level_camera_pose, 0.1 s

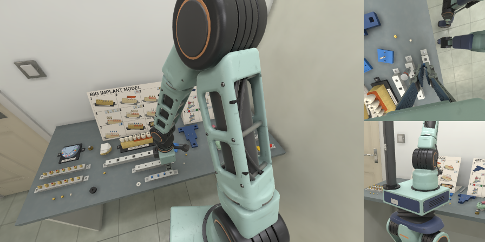R -66 661 303, 0 100 0, 26 0 -97, 7. Base. Camera 742, 0 74 67, 100 0 0
R484665326500600500526500403007 B500500500

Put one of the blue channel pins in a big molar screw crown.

R479655332500600500526500403000
